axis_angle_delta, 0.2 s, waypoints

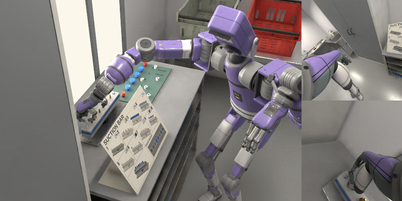R 697 -360 909, 0 0 -100, 83 -56 0, 4, tips 17 33 106, 18 59 108, 6 44 65, -10 42 57. L 434 388 1221, 0 0 -100, -100 0 0, 96, tips 15 12 123, 21 -106 124, 4 -106 125, -13 -107 122. Base. Camera 1219 835 2033, -48 -63 -62, -79 61 0

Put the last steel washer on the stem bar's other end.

right position: 0.1 0.1 -0.7; rotation: 0.01 -0.96 -0.30 0.3; gripper: 0.0; thumb: 0.0 0.3 -0.2; index: 0.0 -0.4 -0.2; middle: 0.0 0.0 0.1; ring: 0.0 -0.1 0.1
left position: -0.1 -0.1 0.1; rotation: 0.05 0.95 0.29 0.1
base: 0.0 0.0 0.0
